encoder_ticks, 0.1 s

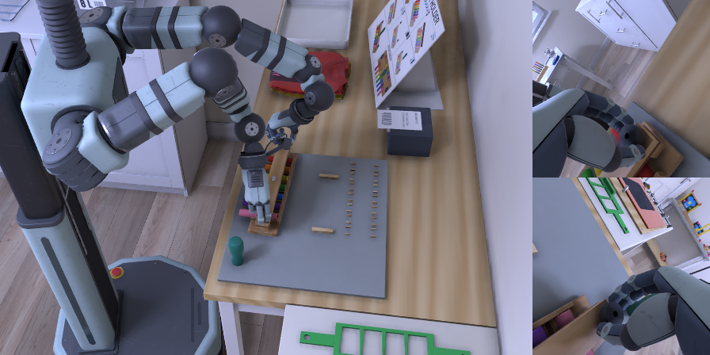R joints 118 -10 41 104 71 -24 97, 414 -137 854, 0 0 -100, 1 -100 0, 23, tips 13 20 105, 20 55 105, 5 57 105, -8 36 47. L joints 105 -17 -9 54 -50 -85 -146, 487 105 854, 0 0 -100, 90 -43 0, 23, tips 12 -21 105, 20 -56 105, 5 -57 106, -8 -36 47. Torso joints 711. Base. Camera 379 -1062 1908, 4 70 -71, 100 -9 -4
3391,1929,2514,3235,2852,1774,3146,23,13,20,105,20,55,105,5,57,105,-8,36,47,3239,1855,1951,2658,1481,1076,382,23,12,-21,105,20,-56,105,5,-57,106,-8,-36,47,711,0,0,2048

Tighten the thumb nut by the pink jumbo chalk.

3409,1925,2510,3284,2834,1834,3107,24,13,20,104,20,56,105,5,57,105,-8,36,47,3230,1900,2004,2647,1491,1060,464,24,11,-21,104,20,-57,105,5,-58,106,-8,-35,47,712,0,0,2048
